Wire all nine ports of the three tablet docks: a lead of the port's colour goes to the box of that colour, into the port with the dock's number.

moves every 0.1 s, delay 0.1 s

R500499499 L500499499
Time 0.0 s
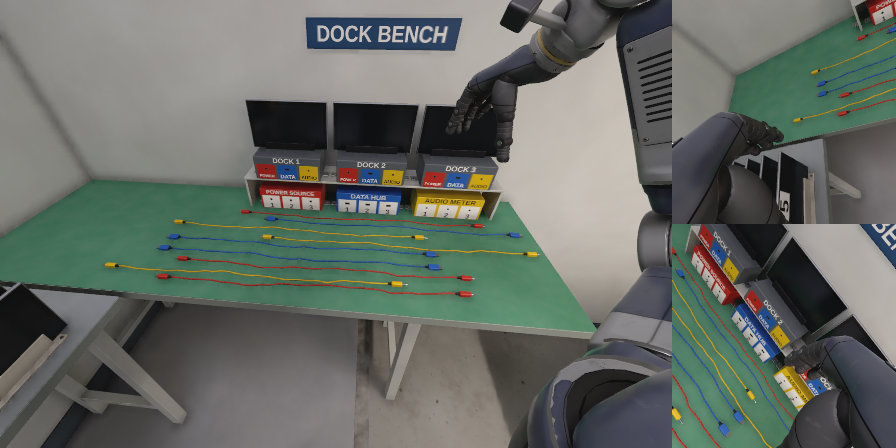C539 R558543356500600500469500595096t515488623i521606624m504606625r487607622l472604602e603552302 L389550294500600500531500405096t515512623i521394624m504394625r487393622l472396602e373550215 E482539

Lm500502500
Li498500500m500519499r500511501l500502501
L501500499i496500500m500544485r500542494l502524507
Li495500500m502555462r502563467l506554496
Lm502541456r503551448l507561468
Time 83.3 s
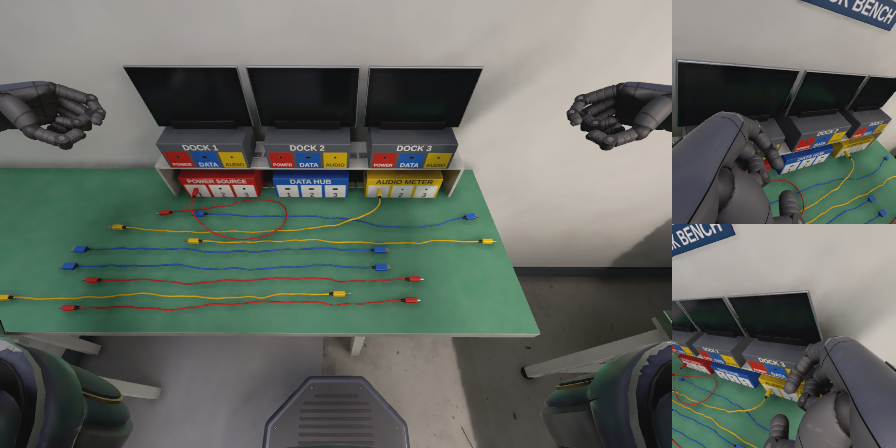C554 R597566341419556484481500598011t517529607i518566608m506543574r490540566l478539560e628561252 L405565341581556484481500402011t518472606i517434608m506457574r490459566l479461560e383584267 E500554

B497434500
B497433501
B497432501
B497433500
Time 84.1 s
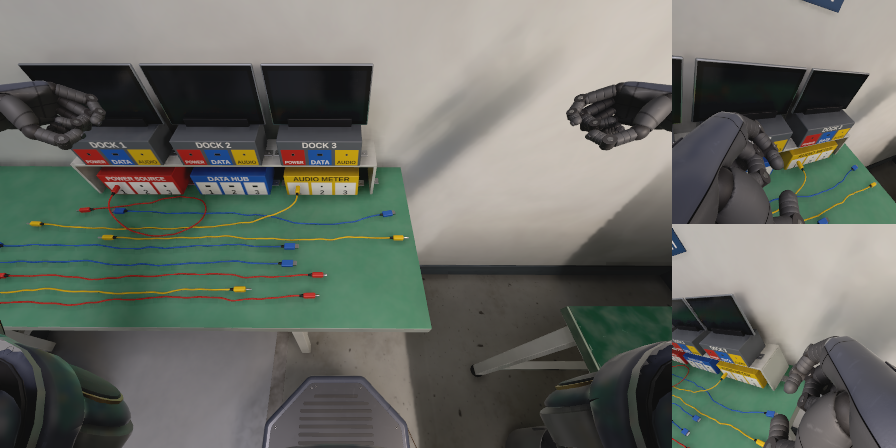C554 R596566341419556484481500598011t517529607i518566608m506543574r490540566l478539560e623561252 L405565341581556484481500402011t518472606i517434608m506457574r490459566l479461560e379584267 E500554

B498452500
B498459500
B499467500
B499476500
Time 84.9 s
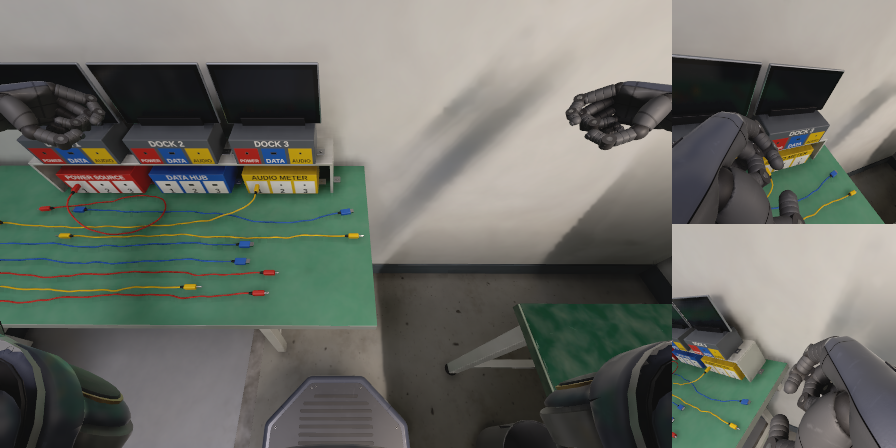C554 R596566341419556484481500598011t517529607i518566608m506543574r490540566l478539560e626561252 L404565341581556484481500402011t518472606i517434608m506457574r490459566l479461560e382584267 E500554

hold
hold
hold
hold
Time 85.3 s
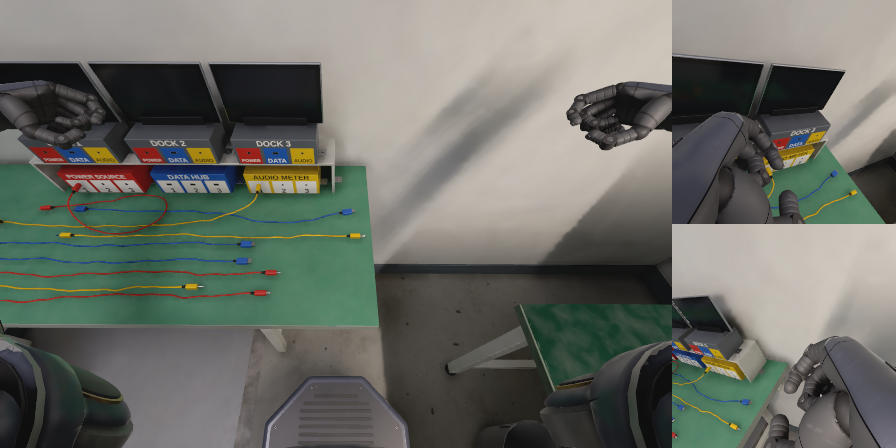C554 R597566341419556484481500598011t517529607i518566608m506543574r490540566l478539560e627561252 L405565341581556484481500402011t518472606i517434608m506457574r490459566l479461560e383584267 E500554

hold
hold
L504510499500499503500
L510521499501498506500
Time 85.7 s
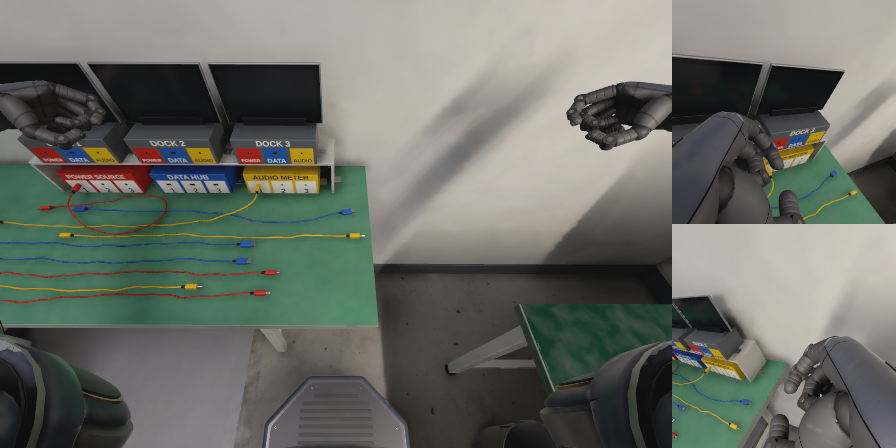C554 R597566341419556484481500598011t517529607i518566608m506543574r490540566l478539560e627561252 L405566341581556484481500402011t518472606i517434608m506457574r490459566l479461560e383584267 E500554

L515532499501496508500
L518541498501495510500
L520546498501495512500e511529482
L521547499502495513500e513528482
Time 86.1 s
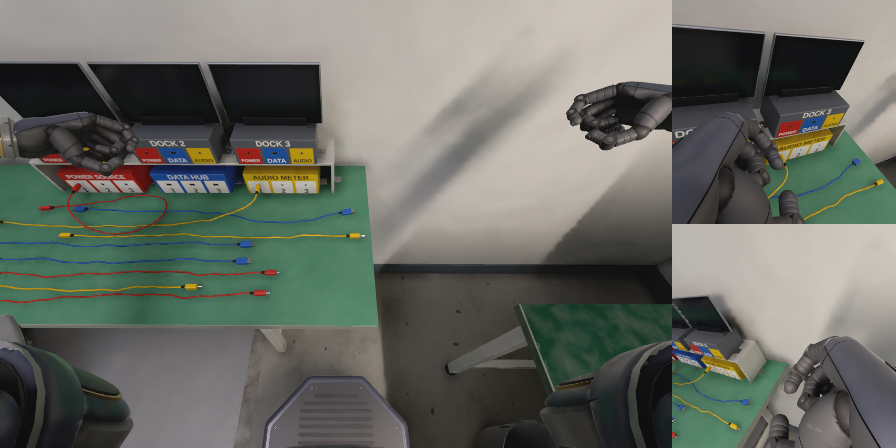C554 R597566341419556484481500598011t517529607i518566608m506543574r490540566l478539560e627561252 L411579341575565489486499401011t518472606i517434608m506457574r490459566l479461560e386594263 E500554

L522548499502495513500e516528483
L522549499501495513500e519528484
L520549498501495511500e522527484
L519549498501496509500e524527484
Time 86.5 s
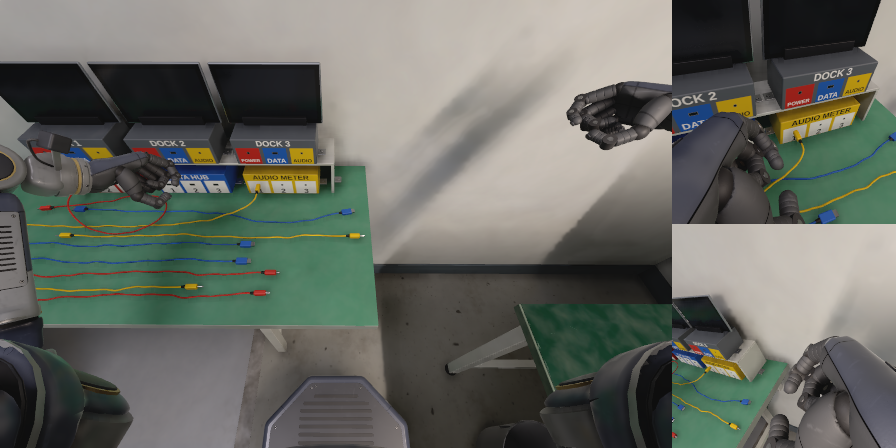C554 R597566341419556484481500598011t517529607i518566608m506543574r490540566l478539560e627561252 L421604341560580496495499400011t518472606i517434608m506457574r490459566l479461560e393606255 E500554

L518550499501497507500e526526485
L517551499501498505500e528524486
L515549499500499504500
L513544499500499503500
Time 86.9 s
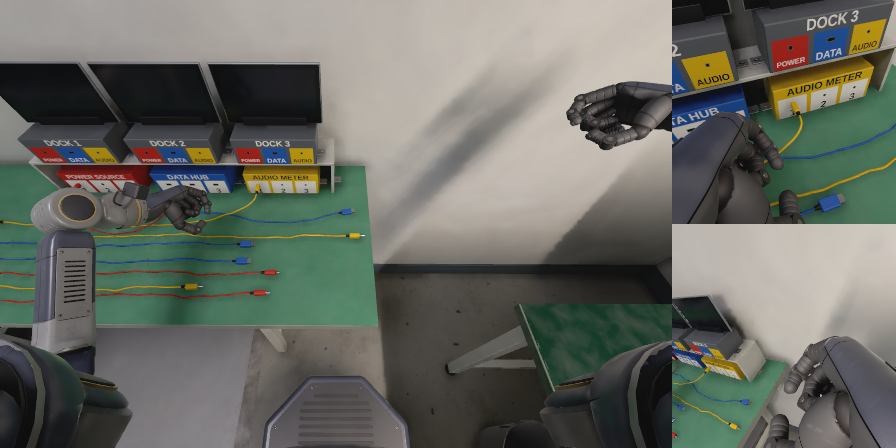C554 R596566341419556484481500598011t517529607i518566608m506543574r490540566l478539560e627561252 L428626341552585499499500400011t518472606i517434608m506457574r490459566l479461560e404618247 E500554

L509534499
L506524499
L503512499500500501500
hold
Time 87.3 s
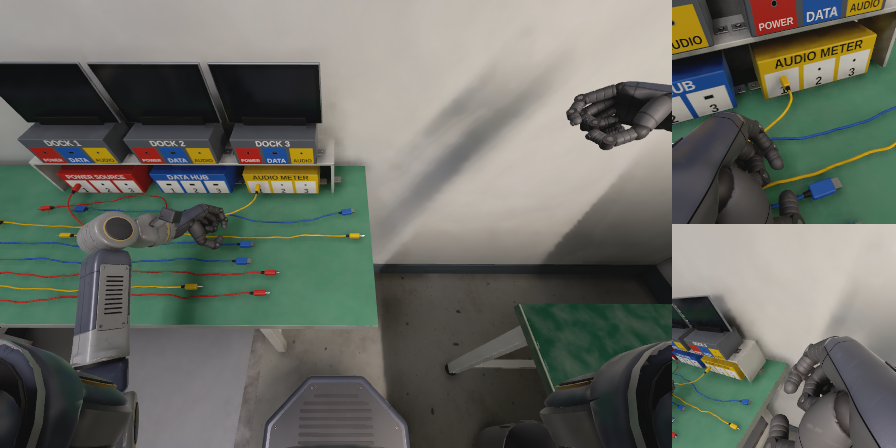C554 R596566341419556484481500598011t517529607i518566608m506543574r490540566l478539560e627561252 L432640341550586500500500400011t518472606i517434608m506457574r490459566l479461560e414624244 E500554

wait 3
L499499499
L498499499
hold
hold
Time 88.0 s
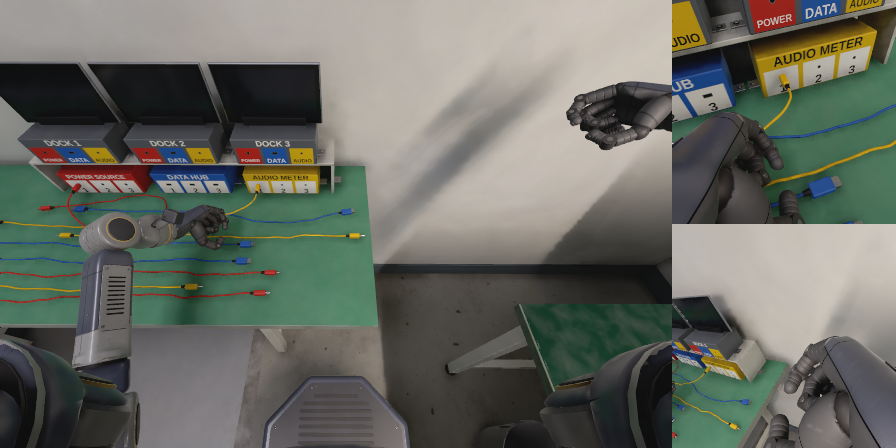C554 R596566341419556484481500598011t517529607i518566608m506543574r490540566l478539560e627561252 L432640341550587500500500400011t518472606i517434608m506457574r490459566l479461560e415624244 E500554

hold
Le492496498
Le481490494
Le473484492
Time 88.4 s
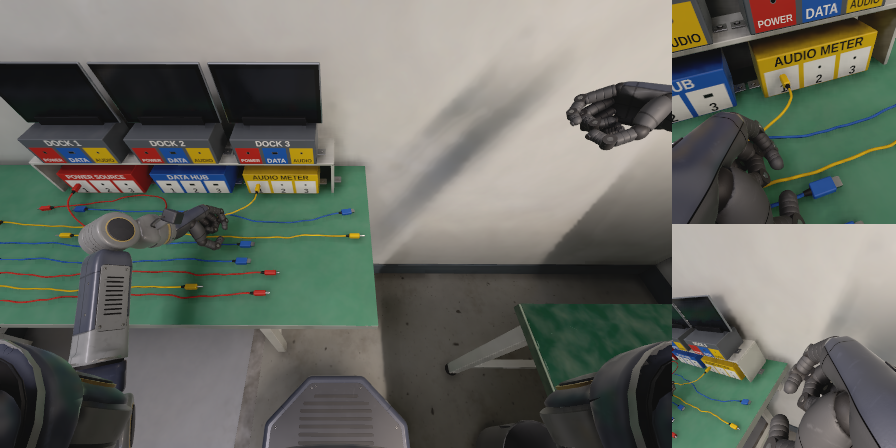C554 R596566341419556484481500598011t517529607i518566608m506543574r490540566l478539560e627561252 L432640341550587500500500400011t518472606i517434608m506457574r490459566l479461560e413623243 E500554

Le470481492
Le470478494
Le470475495
Le470473497
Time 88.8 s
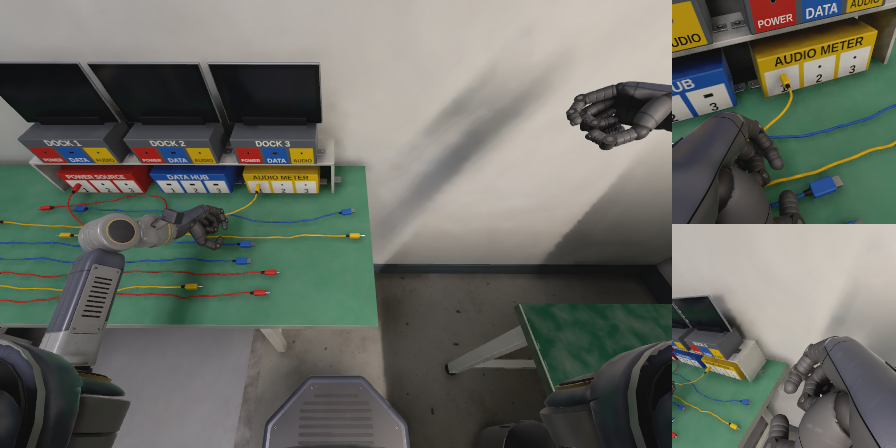C554 R597566341419556484481500598011t517529607i518566608m506543574r490540566l478539560e627561252 L432640341550587500500500400011t518472606i517434608m506457574r490459566l479461560e401615240 E500554

Le471471499
Le473468501
Le475466503
Le481473504
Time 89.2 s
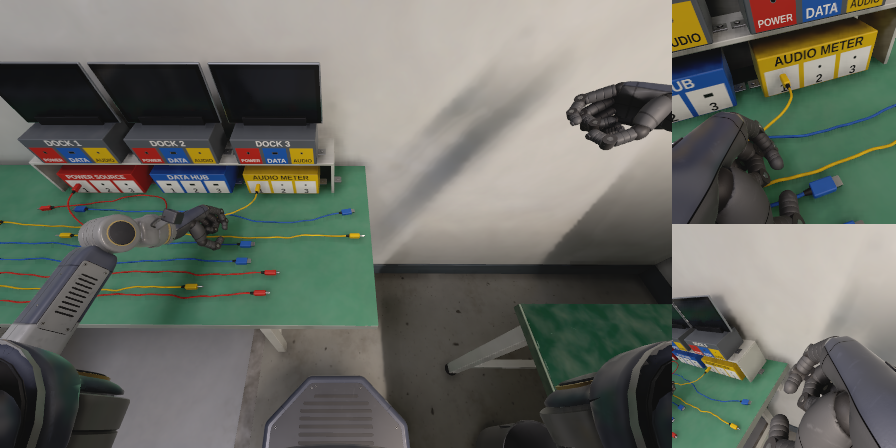C554 R597566341419556484481500598011t517529607i518566608m506543574r490540566l478539560e627561252 L432640341550587500500500400011t518472606i517434608m506457574r490459566l479461560e388602239 E500554

hold
hold
hold
hold
L506506500
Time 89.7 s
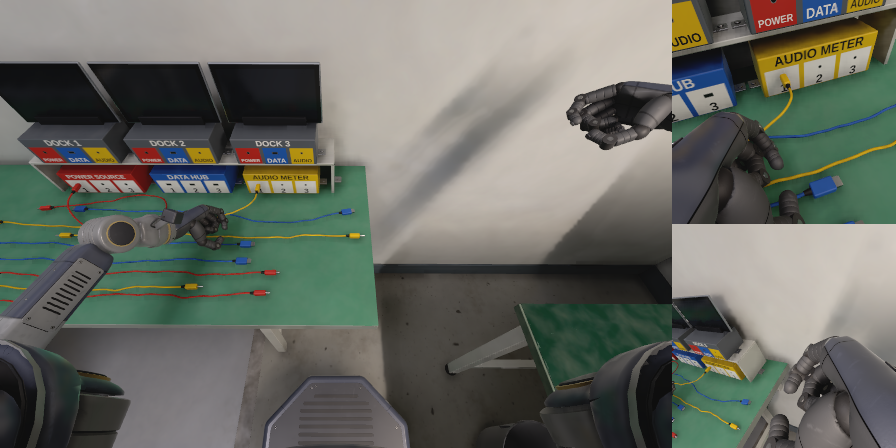C554 R596566341419556484481500598011t517529607i518566608m506543574r490540566l478539560e627561252 L432640341550587500500500400011t518472606i517434608m506457574r490459566l479461560e383595240 E500554

L514514500
L518519500e506509505
L517520499501500500500e506509504
L513518499
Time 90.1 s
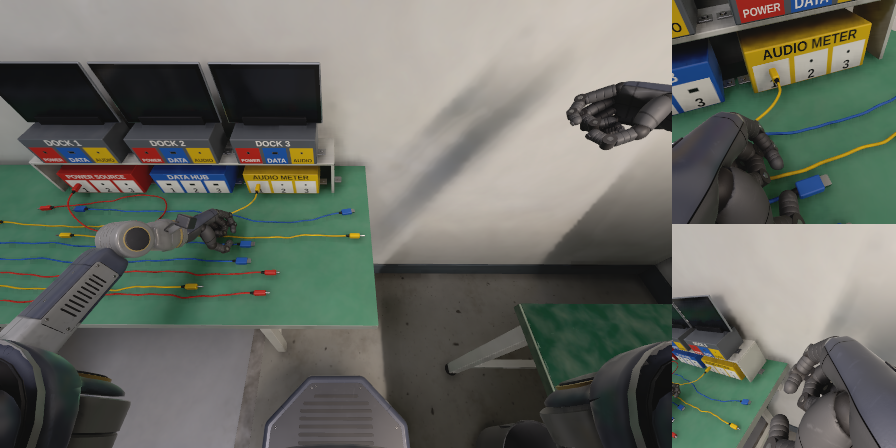C554 R597566341419556484481500598011t517529607i518566608m506543574r490540566l478539560e627561252 L437645342550587500500500400011t518472606i517434608m506457574r490459566l479461560e385598242 E500554

L508513499
L503506499
hold
hold
